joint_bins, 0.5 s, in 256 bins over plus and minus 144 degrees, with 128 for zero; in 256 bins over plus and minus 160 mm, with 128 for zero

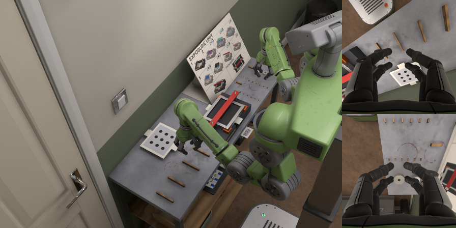R joints 44 -2 50 60 128 137 83, 403 -507 79, 0 0 -100, 100 2 0, 20, tips 18 -18 147, 18 18 147, -18 20 147, -18 -20 147. L joints -10 -21 71 68 106 164 -4, 455 128 150, 0 -1 -100, 50 86 -1, 30, tips 19 23 146, 18 -23 146, -18 -23 147, -18 23 147. Torso joints 791. Base. Camera -134 942 1562, 41 -50 -76, -82 -56 -7

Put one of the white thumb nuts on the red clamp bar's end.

116 114 144 131 120 138 108 39 128 128 128 128 128 128 128 126 128 128 129 127 128 128 128 128 128 128 128 61 128 128 128 128 128 128 128 128 128 128 128 128 128 128 128 128
